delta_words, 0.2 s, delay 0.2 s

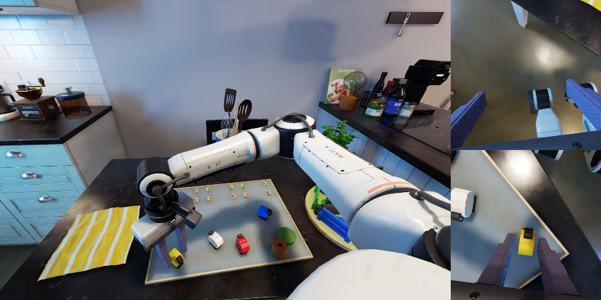R -130 479 269, 0 100 0, -64 1 -77, 38. L -362 326 22, 0 100 0, 74 0 67, 128. Base. Head -42 31. Camera 526, 0 51 86, 100 0 0

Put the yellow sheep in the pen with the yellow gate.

R down 11 tipaway 0 close 38 L right 0 B500500500
